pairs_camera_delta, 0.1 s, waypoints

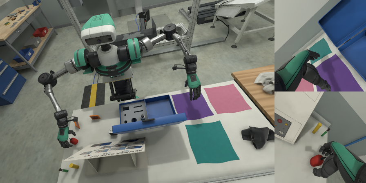R -473 354 919, 13 61 78, -9 79 -60, 60, tips 15 10 124, 21 85 126, 4 85 125, -12 84 122, -27 87 109. L 356 4 869, 15 61 78, -12 -77 63, 96, tips 15 12 123, 21 -106 124, 4 -106 125, -13 -107 122, -28 -104 102. Base. Camera 1781, -14 -61 -78

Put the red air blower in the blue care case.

R: position x=+0 y=+3 z=+5 rotation rx=+0.3 ry=+0.3 rz=-0.2 grip=+1 thumb thumb_x=+0 thumb_y=+0 thumb_z=+0 index index_x=+0 index_y=+0 index_z=+0 middle middle_x=+0 middle_y=+0 middle_z=+0 ring ring_x=+0 ring_y=+0 ring_z=+0 little little_x=+0 little_y=+0 little_z=+0 | L: position x=+0 y=+0 z=+0 rotation rx=+0.3 ry=-0.2 rz=+0.1 | base forward=+0 left=+0 turn_left=+0.0
